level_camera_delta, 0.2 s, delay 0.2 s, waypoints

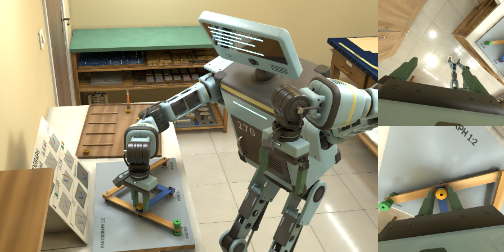R -148 999 1290, 0 100 0, -82 0 57, 33. L 239 679 994, 0 100 0, -61 0 79, 110. Base. Camera 1067, 1 47 88, 100 -1 0

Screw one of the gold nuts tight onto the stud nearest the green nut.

R500498500500403500500 L499499500500500500500 B500500500
